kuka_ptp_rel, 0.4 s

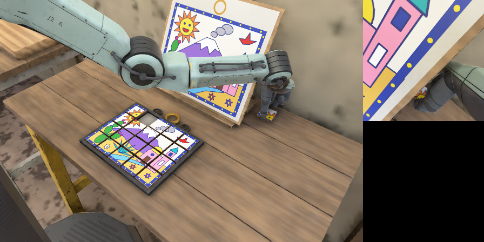R joints 53 43 47 29 -65 -54, 587 -510 36, 0 0 -100, 99 -10 0, 60, tips 20 17 149, 31 96 150, 8 95 150, -14 48 79. Torso joints 708. Base. Camera -219 -605 674, 65 34 -68, 47 -88 0

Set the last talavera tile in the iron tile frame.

PTP_REL {A1 -0.01, A2 0.67, A3 -4.24, A4 0.81, A5 3.02, A6 -1.83}
GRIP(60.1)
